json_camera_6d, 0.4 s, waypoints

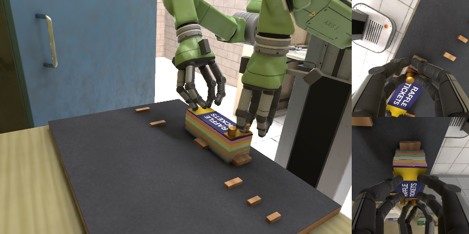R 70 -34 628, 24 97 0, 83 -20 52, 24, tips 18 -20 146, 18 20 147, -18 20 147, -18 -20 147. L 159 19 540, -5 90 44, -55 34 -76, 0, tips 18 7 146, 18 -6 145, -18 -13 147, -18 14 146. Base. Camera 1235, 6 -90 -43
{"right": {"position": [0.070, -0.034, 0.628], "rotation": [-0.509, 0.127, 0.851, 0.827, -0.203, 0.525], "gripper": 0.024, "thumb": [0.018, -0.020, 0.146], "index": [0.018, 0.020, 0.147], "middle": [-0.018, 0.020, 0.147], "ring": [-0.018, -0.020, 0.147]}, "left": {"position": [0.159, 0.019, 0.540], "rotation": [0.832, 0.283, -0.477, -0.552, 0.338, -0.762], "gripper": 0.000, "thumb": [0.018, 0.007, 0.146], "index": [0.018, -0.006, 0.145], "middle": [-0.018, -0.013, 0.147], "ring": [-0.018, 0.014, 0.146]}, "base": [0.000, 0.000, 0.000]}

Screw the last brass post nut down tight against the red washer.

{"right": {"position": [0.071, -0.029, 0.631], "rotation": [-0.510, 0.127, 0.851, 0.827, -0.202, 0.525], "gripper": 0.030, "thumb": [0.018, -0.020, 0.146], "index": [0.018, 0.025, 0.148], "middle": [-0.018, 0.020, 0.147], "ring": [-0.018, -0.020, 0.147]}, "left": {"position": [0.147, 0.023, 0.530], "rotation": [0.183, 0.436, -0.881, -0.982, 0.033, -0.187], "gripper": 0.000, "thumb": [0.018, 0.011, 0.146], "index": [0.018, -0.009, 0.145], "middle": [-0.018, -0.011, 0.145], "ring": [-0.018, 0.012, 0.145]}, "base": [0.000, 0.000, 0.000]}
